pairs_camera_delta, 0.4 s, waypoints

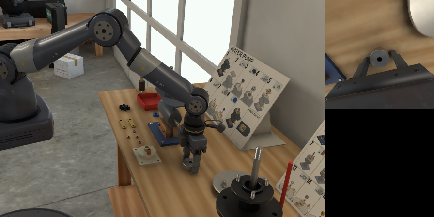R 91 179 1214, -5 90 43, 31 43 -85, 66. Base. Camera 700, 4 -90 -43

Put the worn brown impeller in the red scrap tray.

position x=+0 y=-10 z=-5 rotation rx=+0.2 ry=+0.0 rz=+0.0 | base forward=+0 left=+0 turn_left=+0.0
